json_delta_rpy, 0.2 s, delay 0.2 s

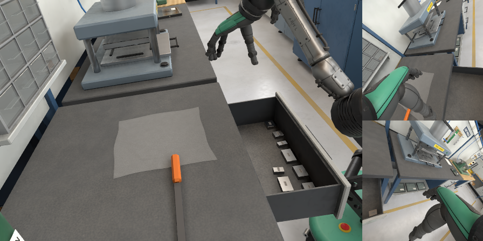R 428 48 379, 0 0 -100, 100 0 0, 96, tips 15 -12 123, 21 106 124, 4 106 125, -13 107 122, -28 104 102. L 412 431 397, 0 0 -100, -100 0 0, 96, tips 15 12 123, 21 -106 124, 4 -106 125, -13 -107 122, -28 -104 102. Camera 14 1053 706, 60 -57 -56, -75 -65 -14

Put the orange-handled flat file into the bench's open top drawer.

{"right": {"position": {"x": 0.0, "y": 0.1, "z": 0.0}}, "left": {"position": {"x": 1.7, "y": 29.7, "z": -15.0}, "rotation": {"roll": 0.0, "pitch": 0.0, "yaw": 5.0}, "grip": 0.94, "thumb": {"thumb_x": 0.0, "thumb_y": -13.0, "thumb_z": 3.0}, "index": {"index_x": 0.0, "index_y": 6.0, "index_z": 2.0}, "middle": {"middle_x": 0.0, "middle_y": 3.2, "middle_z": 0.0}, "ring": {"ring_x": 0.0, "ring_y": 5.3, "ring_z": 0.0}, "little": {"little_x": 0.0, "little_y": 4.0, "little_z": 2.0}}}
